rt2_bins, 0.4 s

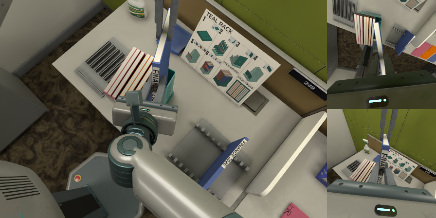R 542 43 604, 63 52 -58, 64 -76 0, 18. L 626 114 650, -26 -22 -94, 64 -77 0, 17. Camera 413 -141 1139, 17 21 -96, 77 -63 0

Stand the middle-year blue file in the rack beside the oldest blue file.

0 128 128 128 126 130 128 190 128 128 128 128 128 128 255
